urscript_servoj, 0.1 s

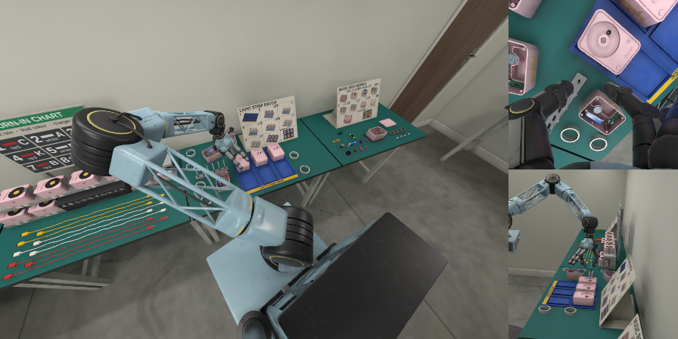R joints -43 59 -67 115 62 51 105, 646 -97 934, -1 -15 -99, -94 -33 6, 45, tips 0 -43 176, 30 124 157, 0 25 178, -30 122 160. Torso joints 555. Camera 1 162 1698, 49 -34 -80, -57 -82 0
servoj([-0.7488, 1.0372, -1.1654, 2.0020, 1.0741, 0.8983, 1.8382])
rq_move(180)
set_thumb([0.000, -0.043, 0.176])
set_index([0.030, 0.124, 0.157])
set_middle([0.000, 0.025, 0.178])
set_ring([-0.030, 0.122, 0.160])
set_torso([0.555])

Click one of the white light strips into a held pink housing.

servoj([-0.7878, 1.0626, -1.1822, 1.9492, 1.0581, 0.9956, 2.0331])
rq_move(203)
set_thumb([0.000, -0.031, 0.176])
set_middle([0.000, 0.022, 0.178])
set_ring([-0.030, 0.125, 0.157])
